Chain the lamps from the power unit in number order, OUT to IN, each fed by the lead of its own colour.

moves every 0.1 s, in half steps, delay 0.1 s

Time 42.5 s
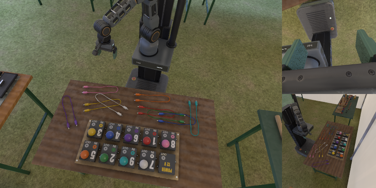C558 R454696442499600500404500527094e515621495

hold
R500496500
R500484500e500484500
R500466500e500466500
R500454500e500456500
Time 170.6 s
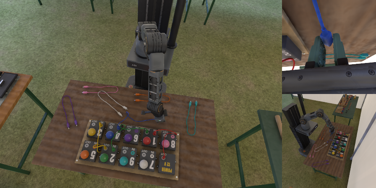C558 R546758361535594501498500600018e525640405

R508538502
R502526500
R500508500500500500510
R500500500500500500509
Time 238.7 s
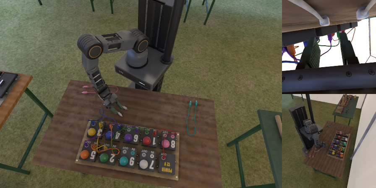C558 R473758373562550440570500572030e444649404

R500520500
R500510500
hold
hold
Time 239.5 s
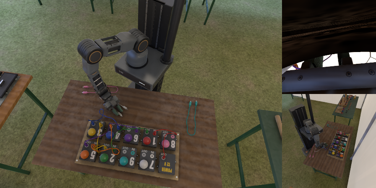C558 R473762373562550440570501572020e444652403

hold
hold
hold
hold
R500474500498500502500
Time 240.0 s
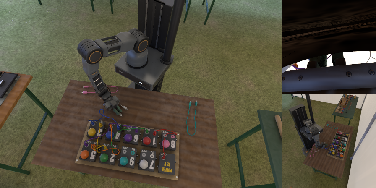C558 R473762373562550440570501572013e444652403

R502448502497496504500
R503436507499484516500
R504438509502472529500
R504442511503464535500
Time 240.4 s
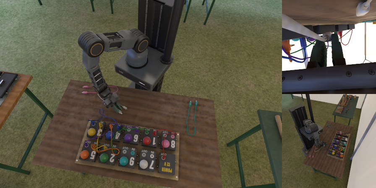C558 R473750374561557446561509579013e450637406

R503446515503462537500
R502450519502464539500
R502450519502466541500
R502452519500466541500
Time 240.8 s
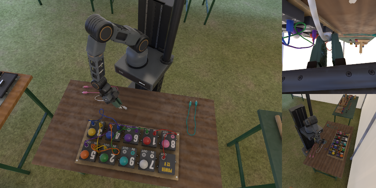C558 R474738377554575463534521592013e463619412

R500452518500466541500
R500452518498466542500
R501454516496468542500
R504456511494466542500
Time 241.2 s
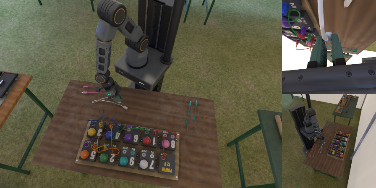C558 R474728381536589472503529596013e477606421

R507458504492466539500
R514466493491464537500
R520474484491462535500
R522484474491460533500
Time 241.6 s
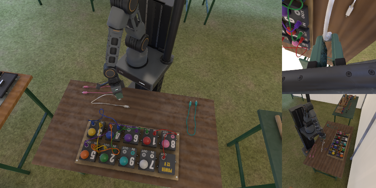C558 R477721380517595473469531590013e489600430

R525492468492458531500
R525500464492458531500
R524506460492458531500
R525512456490456529500
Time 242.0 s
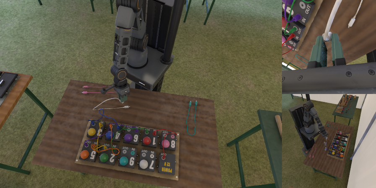C558 R482720373503596471436524573013e494600428

R525516454490456529500
R526518452488458528500
R525522448486458528500
R524530444484456527500
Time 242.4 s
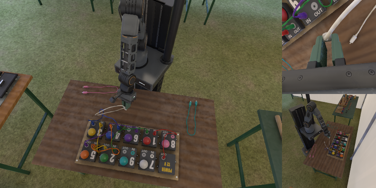C558 R487725362493592462413513547013e496603419

R522542441483456525500
R514562442484458521500
R505580446487464516500
R498580457494478509500
